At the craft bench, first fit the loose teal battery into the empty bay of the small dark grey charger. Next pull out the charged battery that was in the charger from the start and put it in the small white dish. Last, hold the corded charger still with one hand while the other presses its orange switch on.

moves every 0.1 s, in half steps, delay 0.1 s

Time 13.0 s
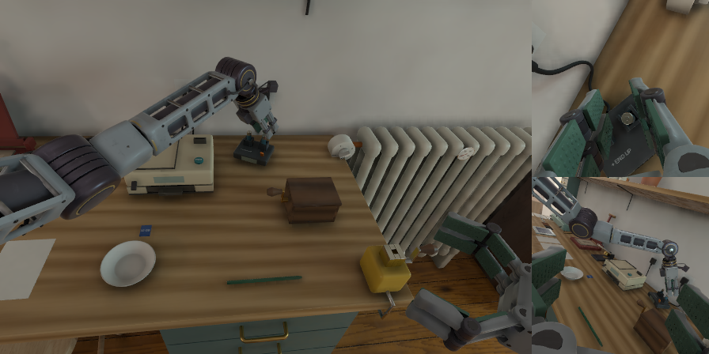C542 R556573299419508558558492581112e573610179 L510620442537584540574500433032e430582336

L444492509
L454498508
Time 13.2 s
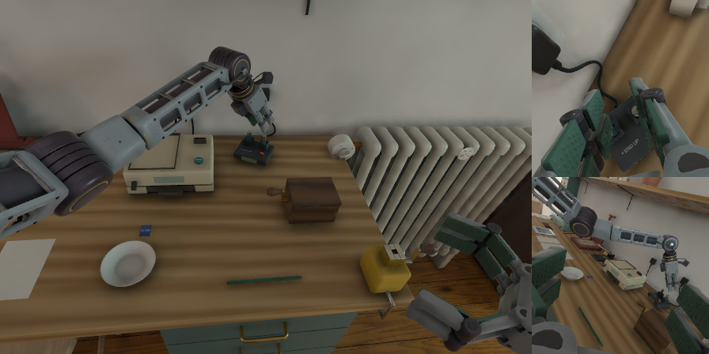C542 R556573299419508558558492581112e573610179 L505616443536584540574500433032e427581336

L472498505
hold
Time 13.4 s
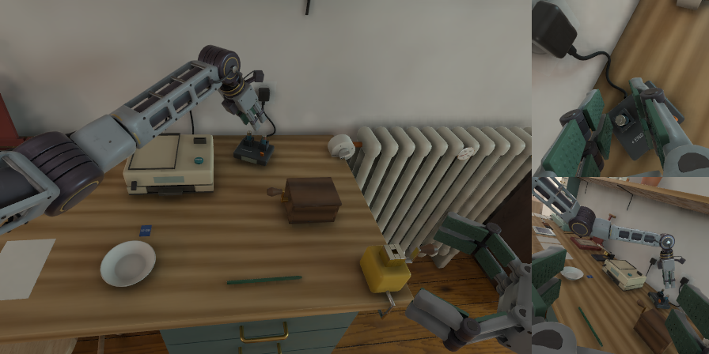C542 R556573299419508558558492581112e573610179 L499616444537584540574500433032e423582337

hold
hold
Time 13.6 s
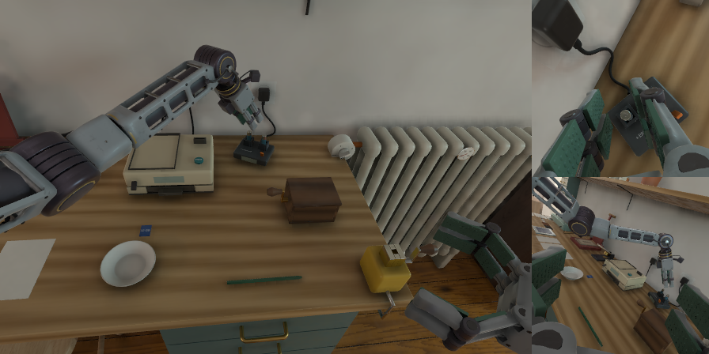C542 R556573299419508558558492581112e573610179 L498617444537584540574500433032e422582337

L498496496
L498498496
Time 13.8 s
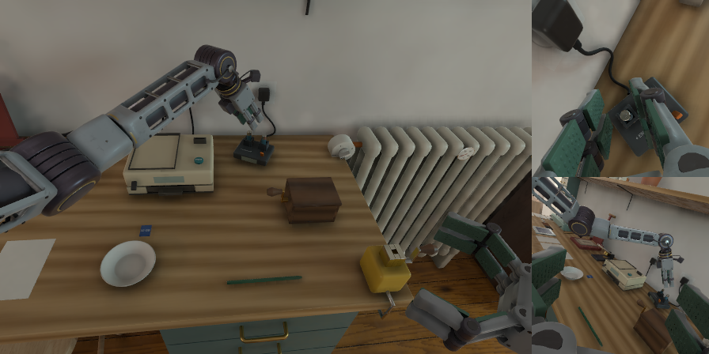C542 R556573299419508558558492581112e573610179 L498616444537584540574500433032e423582337

L502508501
L507520504
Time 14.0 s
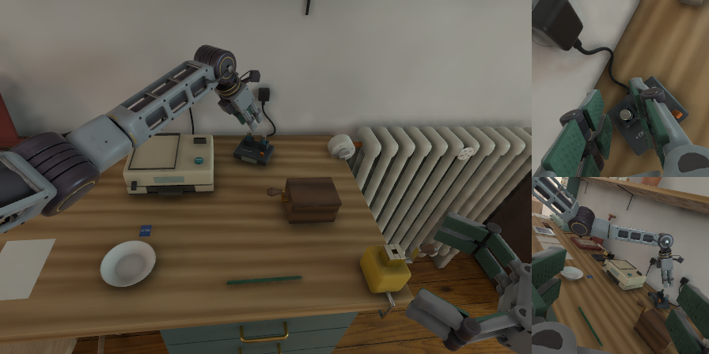C542 R556573299419508558558492581112e573610179 L498617444537584540574500433032e422582337

L508532502
L503538499
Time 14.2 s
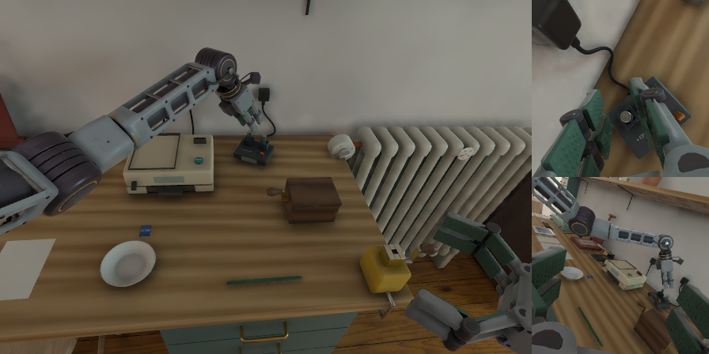C542 R556573299419508558558492581112e573610179 L499619445537584540574500433032e424582337

L499532497
L498520496e516506496
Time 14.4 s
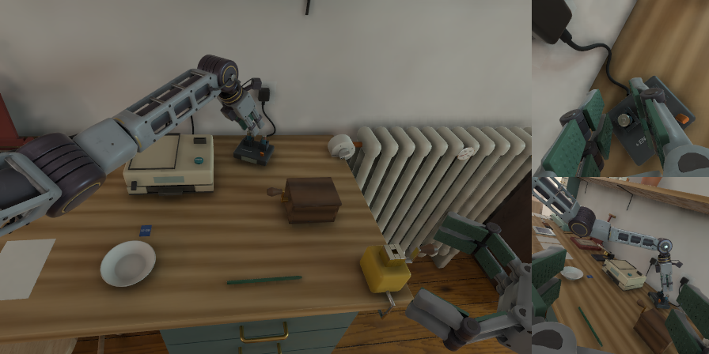C542 R556573299419508558558492581112e573610179 L499624445537584540574500433032e425582336

L499508497
hold
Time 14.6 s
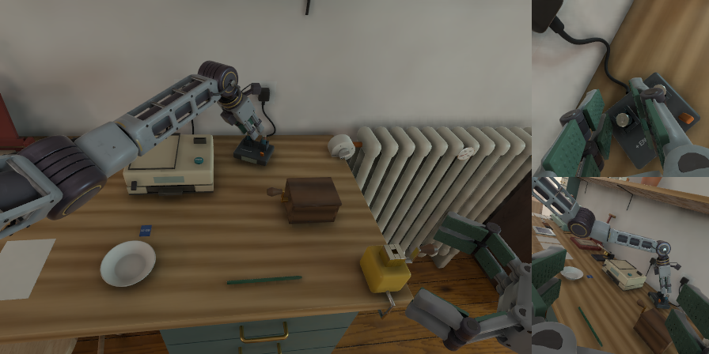C542 R556573299419508558558492581112e573610179 L499626445537584540574500433032e425583336

hold
L499496495500500500468
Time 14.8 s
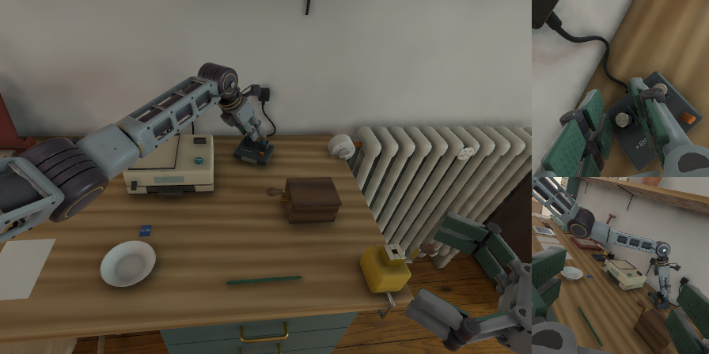C542 R556573299419508558558492581112e573610179 L499627445537584540574500433032e426584335

hold
L499496497
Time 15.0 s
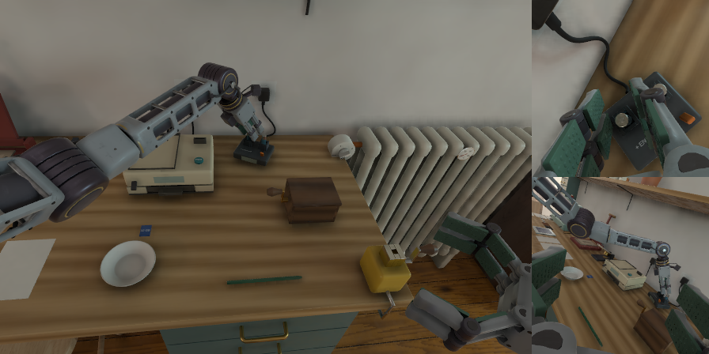C542 R556573299419508558558492581112e573610179 L499627445537584540574500433031e426584335

hold
hold
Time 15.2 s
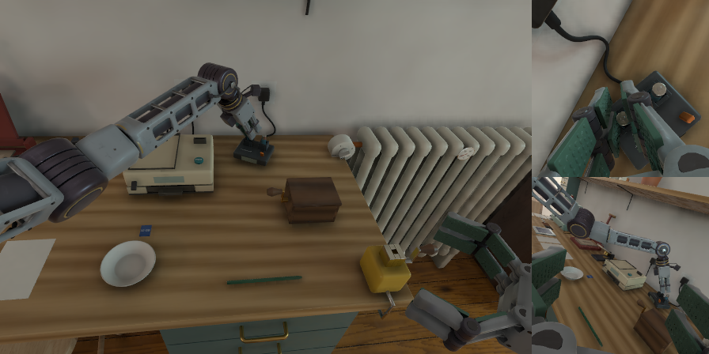C542 R556573299419508558558492581112e573610179 L499627445537584540574500433013e426584335

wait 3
L499492497
L499476497
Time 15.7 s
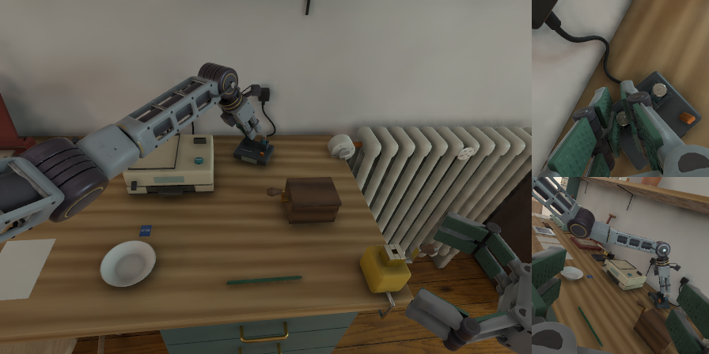C542 R556573299419508558558492581112e573610179 L499627445537584540574500433013e426584335

L498456496
L497434494
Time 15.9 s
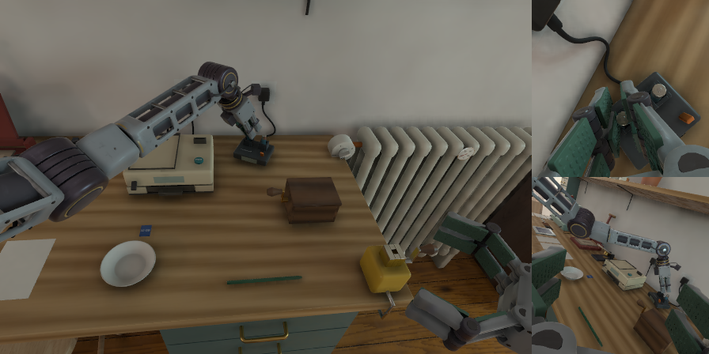C542 R556573299419508558558492581112e573610179 L499625445537584540574500433013e425583335

L494418490
L486410471500502500500
